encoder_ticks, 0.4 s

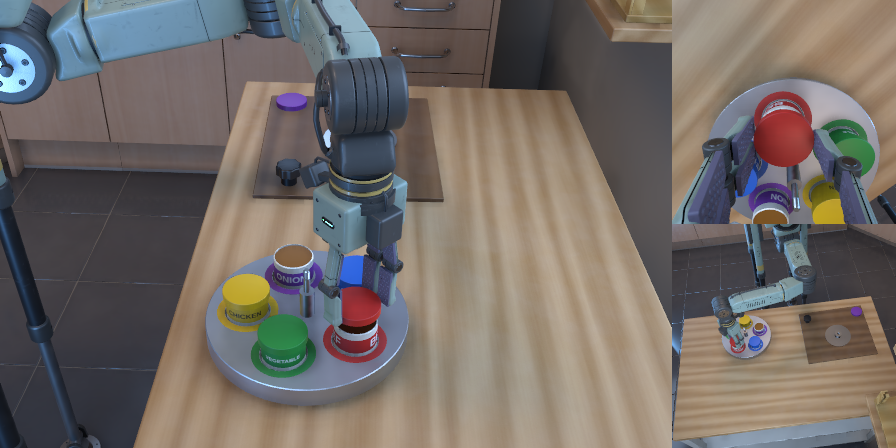R joints 1 102 87 88 -102 -94 -30, 616 -397 94, 0 0 -100, -86 -51 0, 54. Torso joints 617. Camera 478 -1017 659, 15 79 -59, 98 -17 1
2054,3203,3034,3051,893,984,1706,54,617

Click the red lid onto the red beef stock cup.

2049,3186,3044,3062,909,996,1704,43,618
